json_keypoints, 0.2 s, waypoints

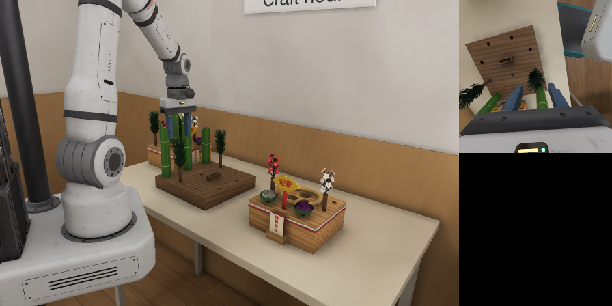R 332 302 219, -1 -1 -100, -96 -26 1, 53. Base. Camera 69 -748 507, 37 87 -31, 92 -39 1
{"arm": {"points": [332.7, 302.8, 339.0, 367.2, 311.6, 218.7, 296.6, 292.3, 219.3]}, "base": [0.0, 0.0, 0.000]}

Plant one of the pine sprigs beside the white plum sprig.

{"arm": {"points": [331.6, 303.7, 331.8, 366.0, 312.5, 211.5, 295.5, 293.2, 212.1]}, "base": [0.1, 0.0, 0.001]}
